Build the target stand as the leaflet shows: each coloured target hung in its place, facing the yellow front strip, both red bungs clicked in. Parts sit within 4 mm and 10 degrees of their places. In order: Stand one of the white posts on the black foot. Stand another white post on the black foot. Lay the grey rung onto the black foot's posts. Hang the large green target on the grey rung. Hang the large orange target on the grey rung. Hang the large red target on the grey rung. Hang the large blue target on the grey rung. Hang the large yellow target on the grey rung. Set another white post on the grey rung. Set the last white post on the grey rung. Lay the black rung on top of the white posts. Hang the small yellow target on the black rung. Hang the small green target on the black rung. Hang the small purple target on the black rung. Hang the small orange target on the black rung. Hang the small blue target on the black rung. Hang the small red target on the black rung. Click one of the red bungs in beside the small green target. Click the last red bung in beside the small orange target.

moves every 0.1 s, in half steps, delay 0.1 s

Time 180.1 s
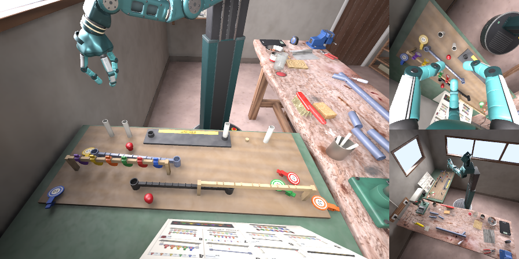C545 R427574389500600500598500521043t500470653i526515653m475515653e496525434

R500542500e500546500
R500546500e500548500
R500548500e500546500
R500546500e500546500
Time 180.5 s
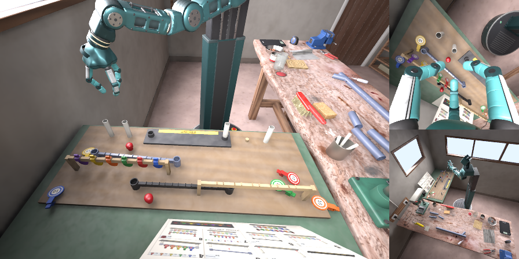C545 R427583389500600500598500522043t500470653i526515653m475515653e496535434

R500542500e500546500
R500542500e500546500
R502544500e500546500
R502546500e500546500
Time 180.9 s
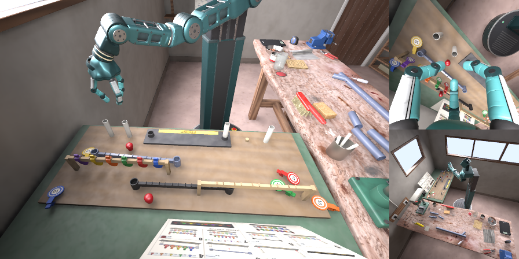C545 R427593389500600500598500522043t500470653i526515653m475515653e496545434

R500544500e500544500
R500542500e500544500
R500542500e500544500
R500546500e500546500
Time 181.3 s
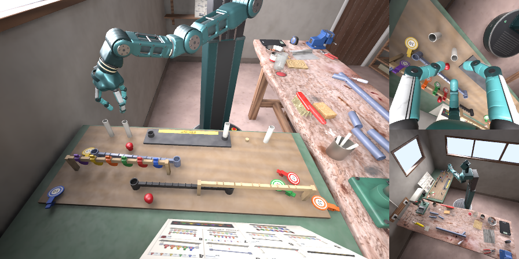C545 R427603389500600500598500521043t500470653i526515653m475515653e496555434

R500542500e500544500
R500534500e500542500
R500524500e500532500
R500516500e502518500
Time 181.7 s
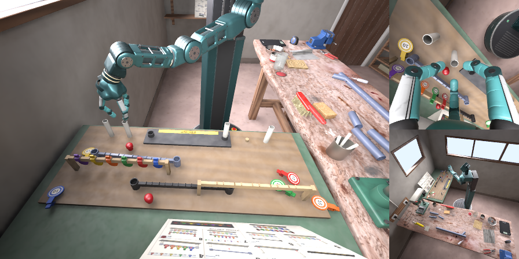C545 R427612389500600500598500522043t500470653i526515653m475515653e495565434

hold
hold
hold
R502502500
hold
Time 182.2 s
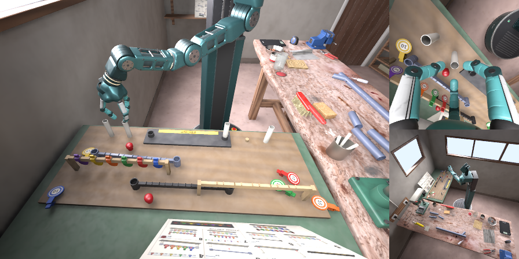C545 R427614389500600500598500521043t500470653i526515653m475515653e495567434

R500504500
R500524500
R502544500
R502548500
R500542500
